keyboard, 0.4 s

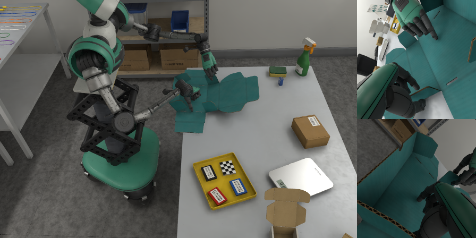R 9 1151 1302, 22 98 -3, 15 -1 99, 49, tips 14 1 124, 13 87 125, 6 44 72, -10 41 65, -21 39 58. L 122 1102 1470, 34 94 -1, 2 0 100, 11, tips 15 -29 124, 15 -65 125, 6 -43 74, -10 -40 66, -22 -39 59. Base. Camera 1917, -4 70 72, 100 6 0

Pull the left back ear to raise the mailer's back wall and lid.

R> x1 L> x11 thumb 0 -6 0 index 1 6 0
